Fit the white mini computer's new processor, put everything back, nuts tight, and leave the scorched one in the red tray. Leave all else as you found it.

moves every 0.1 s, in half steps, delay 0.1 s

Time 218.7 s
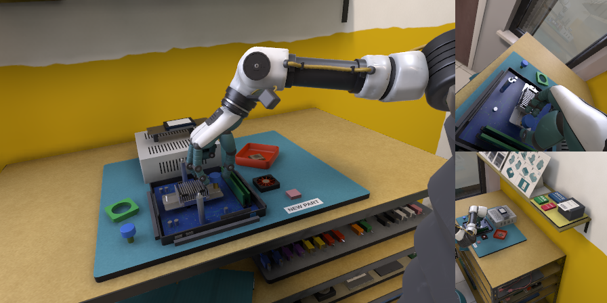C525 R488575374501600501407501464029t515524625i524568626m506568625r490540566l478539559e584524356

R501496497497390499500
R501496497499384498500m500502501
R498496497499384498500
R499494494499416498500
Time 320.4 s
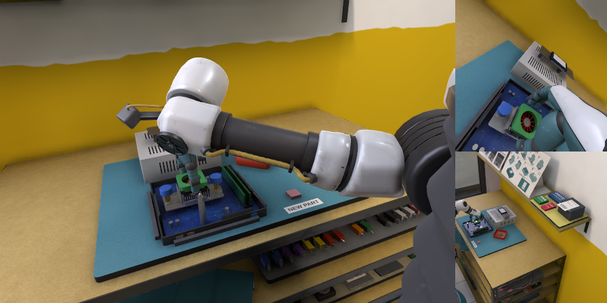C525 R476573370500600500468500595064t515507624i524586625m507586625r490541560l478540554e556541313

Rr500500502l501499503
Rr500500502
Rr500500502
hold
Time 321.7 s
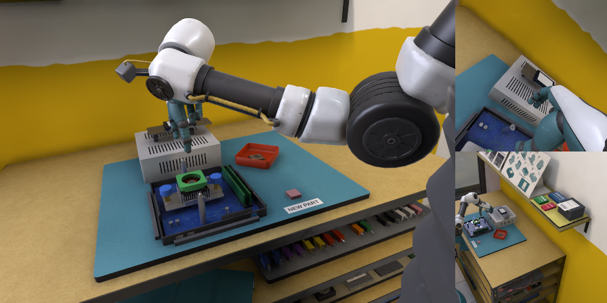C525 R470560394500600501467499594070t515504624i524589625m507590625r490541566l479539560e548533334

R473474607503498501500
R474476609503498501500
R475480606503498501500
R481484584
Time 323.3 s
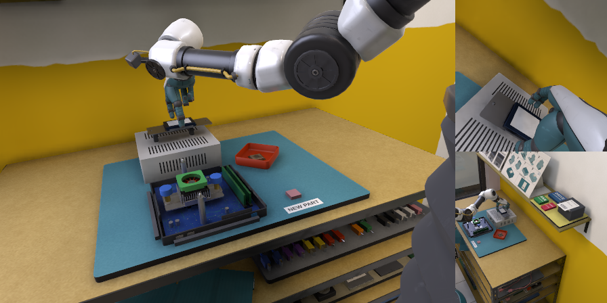C525 R463560427500600502465498594070t515504624i524589625m507590625r490541566l479539560e533516350

R503508496
hold
hold
hold
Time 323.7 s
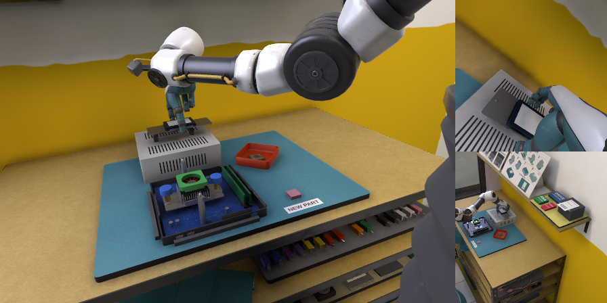C525 R463563427500600502465498594070t515504624i524589625m507590625r490541566l479539560e533516350

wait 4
Rt500506500i499494500m500495500
hold
Ri500494500m500495500
Rt500505500i500495500m500495500
Ri500495500m500495500
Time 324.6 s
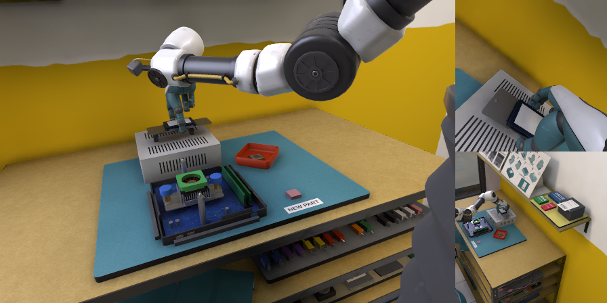C525 R463563427500600502465498594060t515509624i523583625m507585625r490541566l479539560e533516350

Rt500499500i500499500m500495500
Rt500501500m500500501
Rt500507500i500497500m500499500r500500499l500501499
Rt501514499i500494500m500496499r500500497l500500497
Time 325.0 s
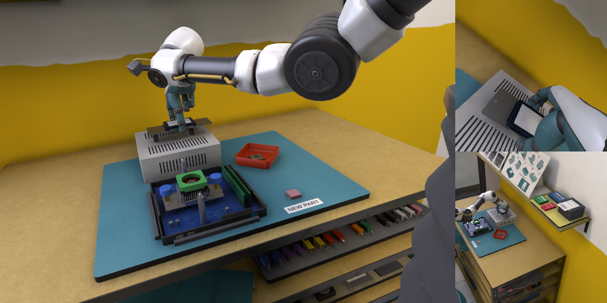C525 R463563427500600502465498594057t515509624i524581625m507582626r490541566l479539560e533516350

Rt501516499i499493500m500493499l501500497
Rt501514499r500500497l501501497
Rt501515498i499491499m499492498r500500497l501501497
Rr500500497
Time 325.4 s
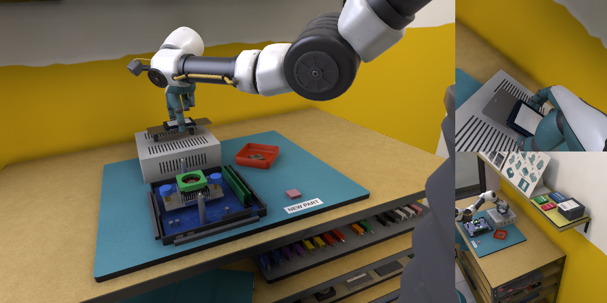C525 R463563427500600502465498594054t515512624i523581626m507581625r490541563l479540556e533516350

Rr500500497l500500498
hold
R503492496i500492499m500493499r500501497l500500498
R503484496
R503474496501498502500
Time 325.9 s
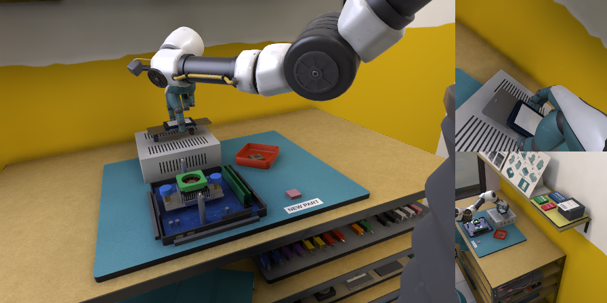C525 R463563427500600502465498594054t515511624i524580625m506580625r490541559l479540553e533516350

R504468486501490502500r499501498l500501499
R508470473500480500500
R512478461500470500500
R513486454500464500500r500501499l500501499
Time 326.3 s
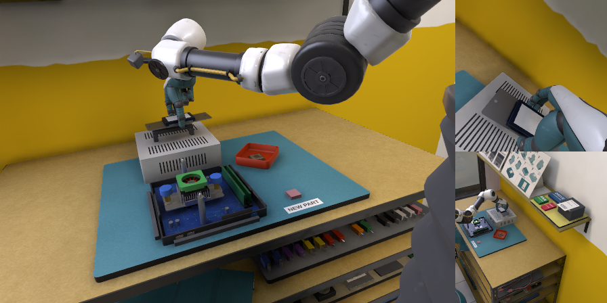C525 R463559424499600502459498591054t515511624i524580625m506581625r490542557l479541552e537518350

R513494446500460500500
R513496446500460500500
R513498446500460500500
R512500445500460500500
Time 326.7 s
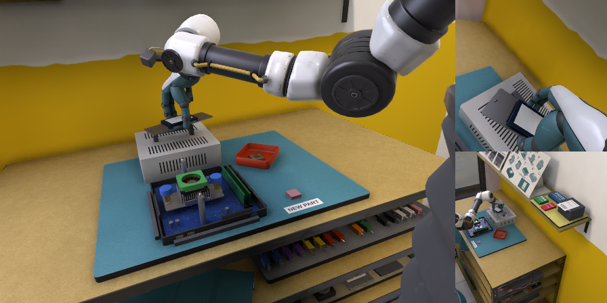C525 R466558415499600502437498578054t515511624i524580625m506581625r490543556l478542551e548524351

R512502445499460498500
R513502446497460499500
R513502446498460501500
R514502448498460501500
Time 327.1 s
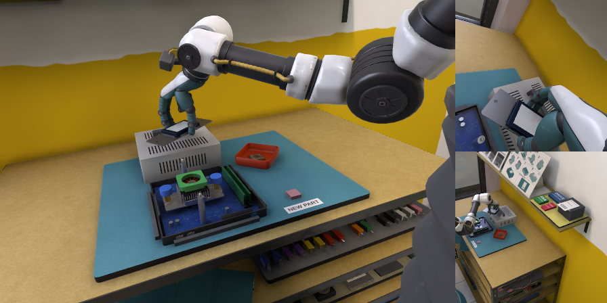C525 R468559405499600502418498557054t515511624i524580625m506581625r490543556l478542551e557526351

R514502448500460500500
R513502446500460500500
R513504446500460500500
R513504446500460500500
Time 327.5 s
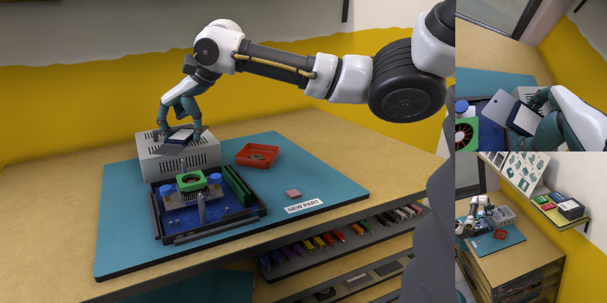C525 R470560395498600501406498533054t515511624i524580625m506581625r490543556l478542551e565527352

R512504447498462501500
R511502446498460501500
R512504447499460498500
R512502447500460500500
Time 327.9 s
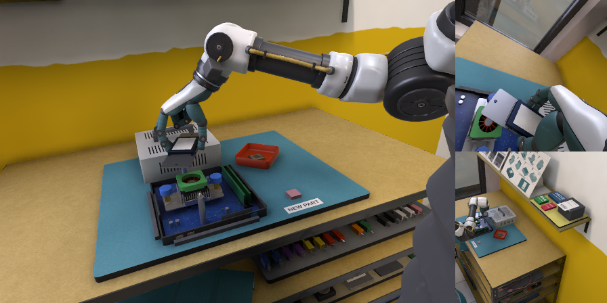C525 R473562384498600500400498506054t515511624i524580625m506581625r490543556l478542551e570527353

R513504446500460500500
R514506448500462500500
R511510455499466498500
R508516461499472498500
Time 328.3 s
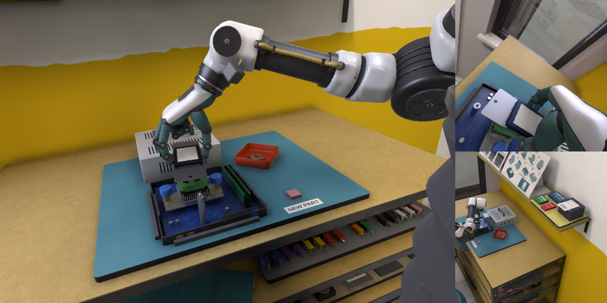C525 R475563374498600500402498479054t515511624i524580625m506581625r490543556l478542551e572527353

R503518477500484500500
R501516490500494500500
R501510497
hold
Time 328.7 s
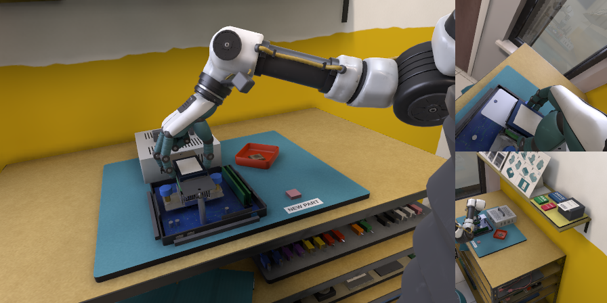C525 R476567369498600500406498466054t515511624i524580625m506581625r490543556l478542551e572529351

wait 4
R499496498
hold
R499498498
hold
hold
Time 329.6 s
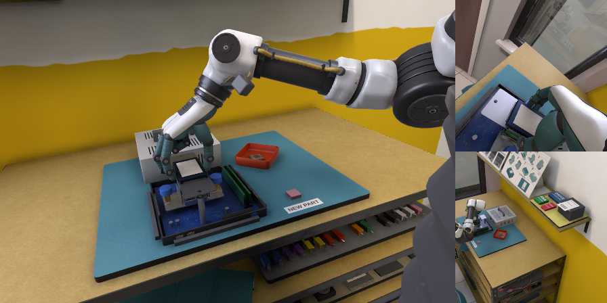C525 R476568369498600500406498466054t515511624i524580625m506581625r490543556l478542551e572529350

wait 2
R499500498500502500500
R499504498
R501508497
R501508497t500516498i498492499m501494499
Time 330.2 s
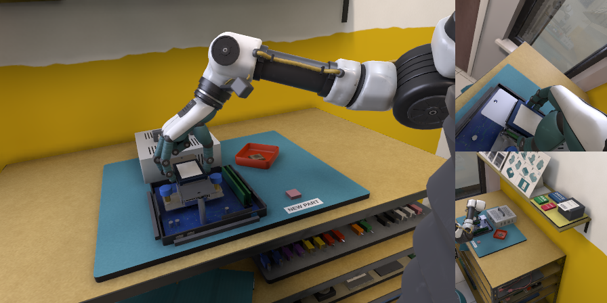C525 R476569369498600500406498467054t515511624i524580625m506581625r490543556l478542551e572529350

R501508497
R499506498
R501504497
R501502497
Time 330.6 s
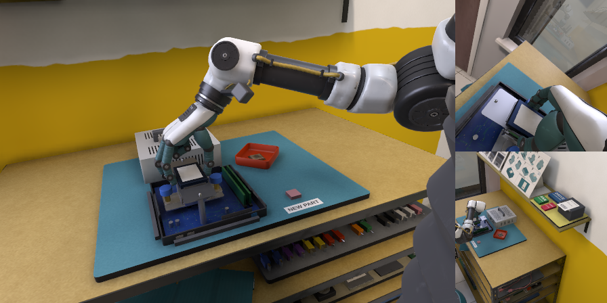C525 R476571369498600500406498467054t515511624i523580625m507580625r490543556l478542551e571530349

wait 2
Rt500508500i500496500m500497500
Rt500501500i500500501m500500501
R501502497t500498500i500502500m500502500
Rt500496500i500504500m500504500
Rt500492500i500509500m500509500r500499502l500499501
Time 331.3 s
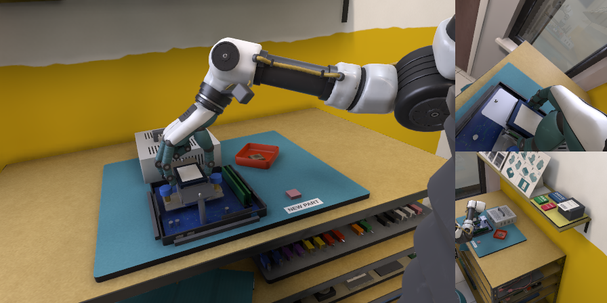C525 R476571369498600500406498467057t514510624i523581626m507582626r490543556l478542551e572530349

Rt500494500i500508500r500497503l501498505
Ri500504500m499504500r500498506l500499504
Rt501500500r500499504l501498504
Rl501499504
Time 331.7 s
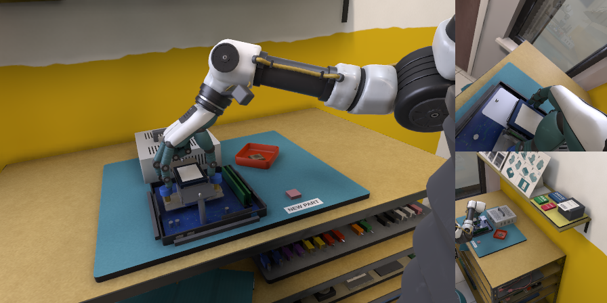C525 R476571369498600500406498467072t514503624i523590626m507590626r490540559l478540554e571530349

Rr500500502l501499504
Ri501500500r500500502
Rr500500502
Rr500500502
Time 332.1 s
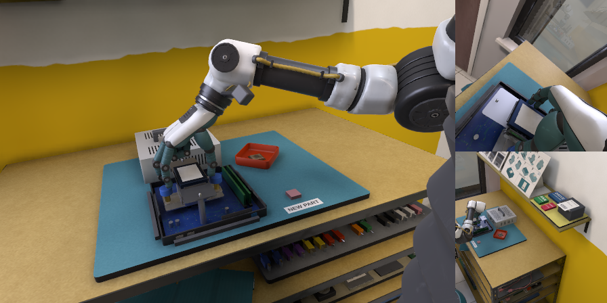C525 R476571369498600500406498467071t515503624i524590626m506590626r490540563l479539559e571530349

R499496498r500500502
R499488498r500500502
R499480498
R501482497
R499486503500502500500
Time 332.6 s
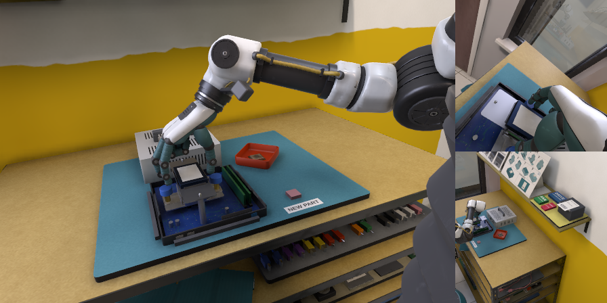C525 R476569369499600500406498467071t515503624i524590626m506590626r490540566l479539559e571530349

R492470523500520500500
R484450548500540500500
R478452567500556500500
R476470576500562500500
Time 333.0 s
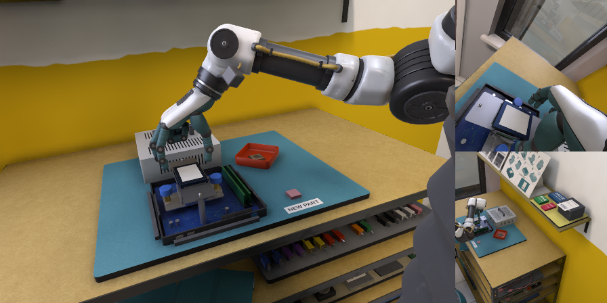C525 R474563376498600500401498484071t515503624i524590626m506590626r490540566l479539559e571528352

R473484579500566500500
R471486578502566499500
R472486577502568499500
R473486579502566499500
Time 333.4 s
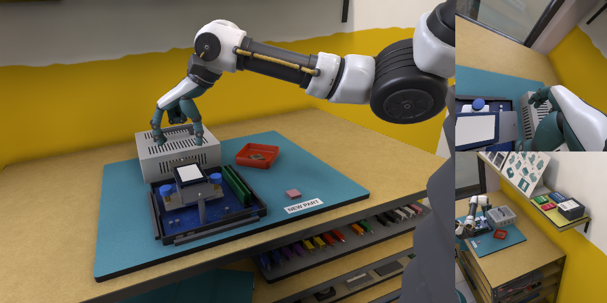C525 R469560392499600500404499528071t515503624i524590626m506590626r490540566l479539559e564528352

R473486579502566499500
R473486579502566499500
R474486576502568499500
R475486578502566499500
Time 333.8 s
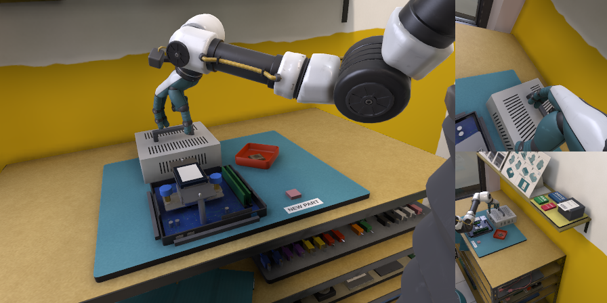C525 R464558408499600500426500568071t515504624i524590626m506590626r490540566l479539559e551525350

R475486578500566500500
R475488574500562500500
R484490548502542499500
R492494518502518499500
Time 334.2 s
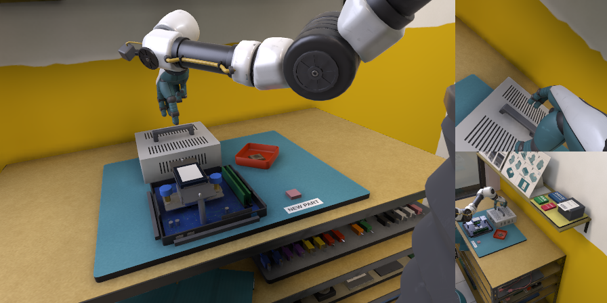C525 R459556424499600499462500592071t515504624i524590626m506590626r490540566l479539559e533516350

R502496499502504499500
hold
hold
hold
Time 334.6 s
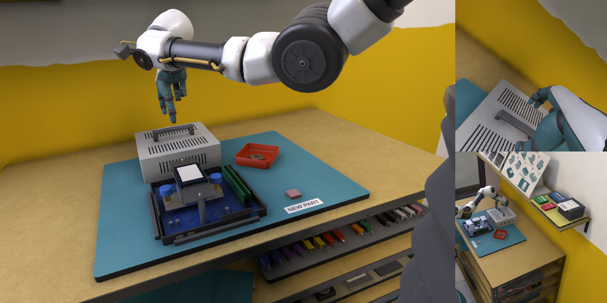C525 R458555425500600500466500594071t515504624i524590626m506590626r490540566l479539559e529513350

R501512497t500504500i500498500m500497500
R501526497t500513500i500489500m500488500
R503536496m500488500
R503534496t500511500i500489500m500488500
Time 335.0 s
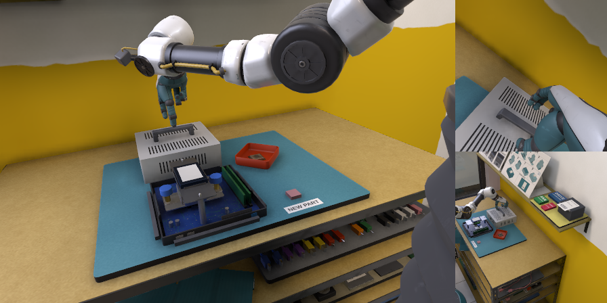C525 R458559425500600500466500594056t515511624i524583626m506582626r490540566l479539559e529513349

R503528496t500510500i500489500m500494500
R501520497i500494500m500494500
R501510497t500502500i500495500m500495500
Rt500499500m500499500
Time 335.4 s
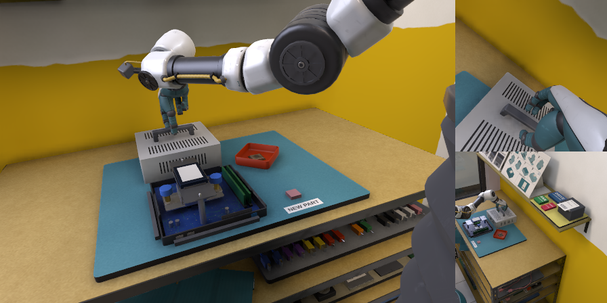C525 R458565425500600500465500594035t515522624i524572626m506573626r490540566l479539559e528513349

Rt500504499i499496499m500497499r500500499
Rt500502500i500499500m500499500r499500500
Rt500504499i500498499m500497499r500500499
Rt500500501i500501500m501500500r500500501
Rt500499500m500501500
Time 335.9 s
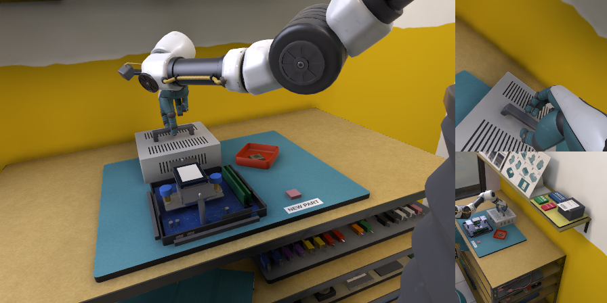C525 R458566425500600500465500594029t515525624i524569625m507569625r490540566l479539559e528513348

R503494496m500501500
hold
hold
R503496498
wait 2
Rt500504500i500496500m500496500
hold
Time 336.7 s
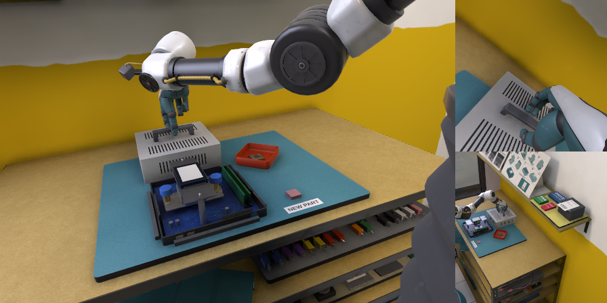C525 R458566425500600500465500594031t515523624i524569625m506570625r490540566l479539559e528513348

Rt500504500i500495500m500496500
Rt500503500i500495500m500496500
Rt500503500i500495500m500496500
Rt500503500i500495500m500496500
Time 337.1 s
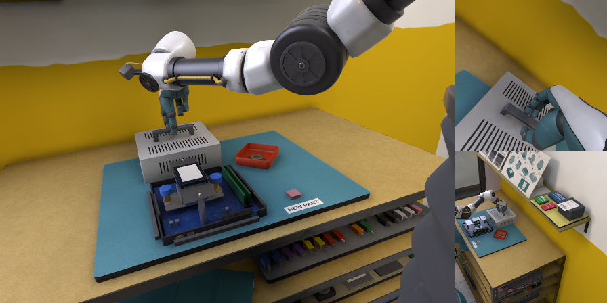C525 R458565425500600500465500594021t515528624i524564625m506565625r490540566l479539559e528513348

Rt500503500i500495500m500496500
Rt499503500i500497500m500496500
Rt499501500i500500499m500496500
Rt500507498i499496498m500498499r500500499
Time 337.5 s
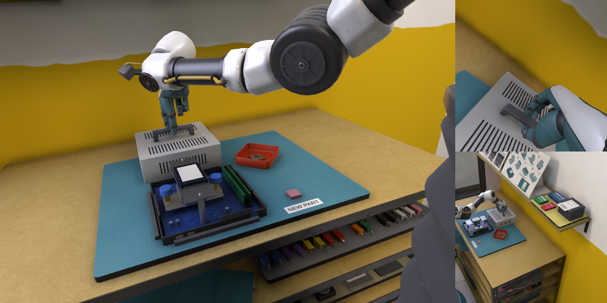C525 R458565425500600500465500594014t515531624i524559626m506560625r490540566l479539559e528513348

Rt502516495i498492497m500495497r500500497l500501498
Rt502522492i498489496m499492495l501500497
Rm499491496r500500497l501500497
Ri498489496r500500497l501500497
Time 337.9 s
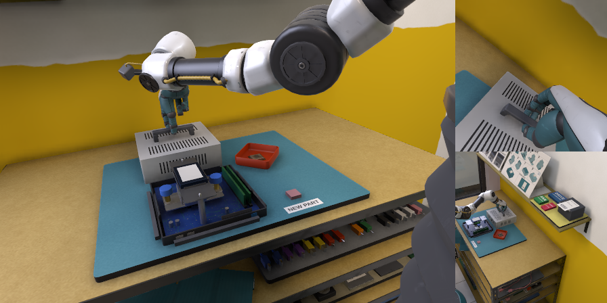C525 R458566425500600500465500594011t515533624i523558625m506559624r490540564l479539557e528513348

Rr500500497
Rr500500497l500500498
Rr500500497l500500498
R503492496
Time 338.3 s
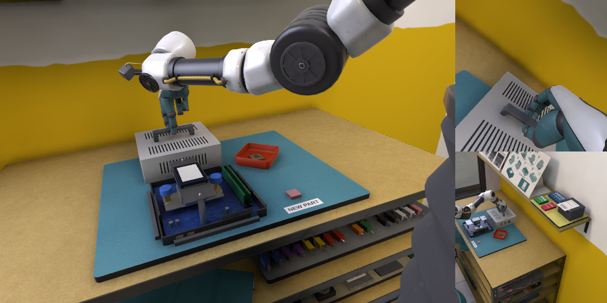C525 R458566425500600500465500594011t515533624i523558625m506559625r490540560l479539554e528513348

R503480496
R503466496r500501498l500501499
R504442491
R510426481
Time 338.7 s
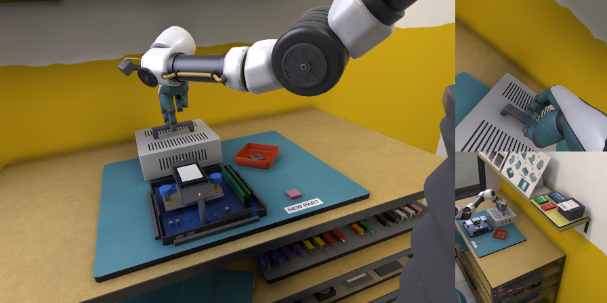C525 R459562425500600500466500594011t515533624i523559625m506559625r490540558l479540552e529514349

R513416470r499501499l500501499
R516414463
R520424454
R524438445r500502499l500501499
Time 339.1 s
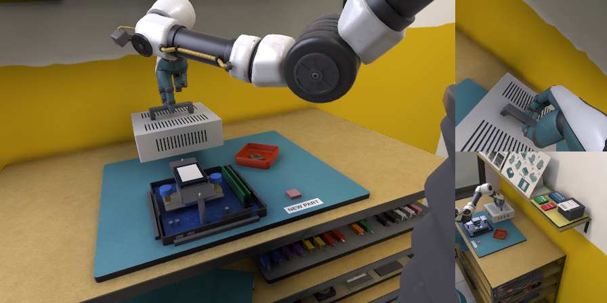C525 R461547419500600501465499594011t515533624i523559625m506559625r490541557l478541551e533517349

R531462432
R534478421
R536492413
R538494412
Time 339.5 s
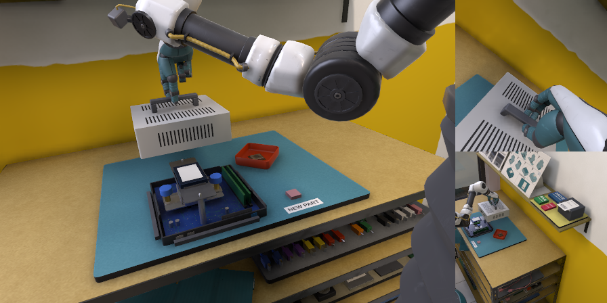C525 R467540406500600501465499594011t515533624i523559625m506559625r490543556l478542551e539523346

R538496412
R538496412
R537498410
R537498410
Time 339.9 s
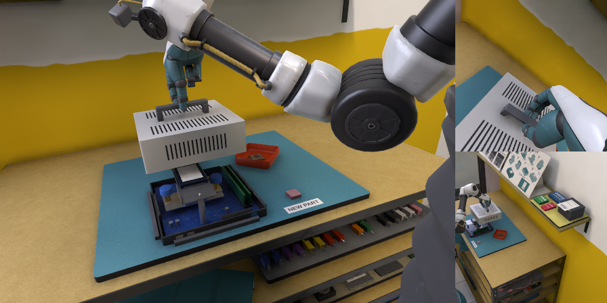C525 R474540389500600501465499594011t515533624i523559625m506559625r490543556l478542551e545531337

R536502413
R534506421
R522506449
R510500476
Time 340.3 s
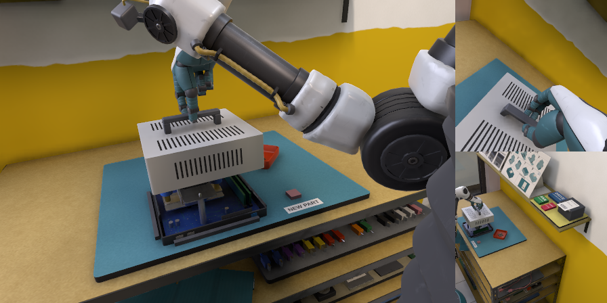C525 R480542373500600500466500594011t515533624i523559625m506559625r490543556l478542551e549537323

hold
R500496500
hold
hold
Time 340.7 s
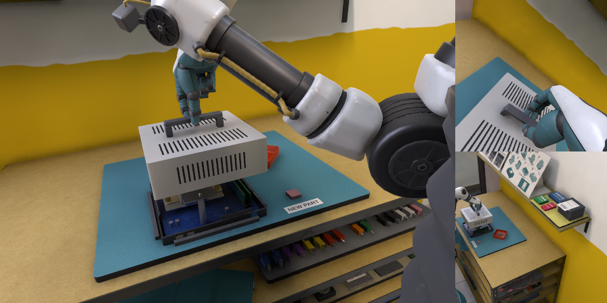C525 R481542372500600500466500594011t515533624i523559625m506559625r490543556l478542551e550538320

hold
R499496494
hold
hold
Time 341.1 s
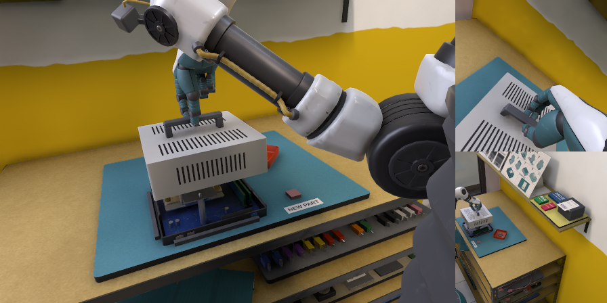C525 R481542372500600500465500594011t515533624i523559625m506559625r490543556l478542551e550538320

hold
R500502500
R500508500
R500520500
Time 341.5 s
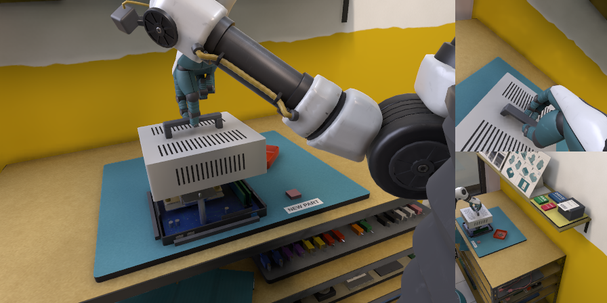C525 R481543372500600500465500594011t515533624i523559625m506559625r490543556l478542551e549538320

R499528498i499489497m500490495
R501534497
R501534497
R501534497
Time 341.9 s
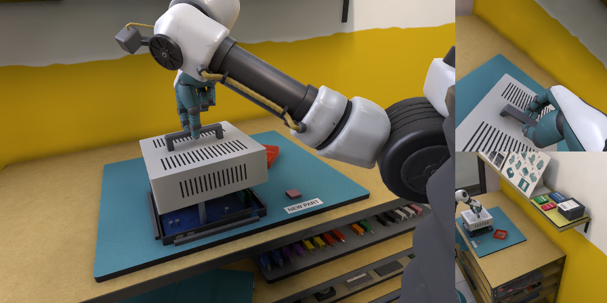C525 R480549372500600500465500594011t515533624i524558626m507559625r490543556l478542551e552539319

R501532497
R501532497
R501528497
R501522497
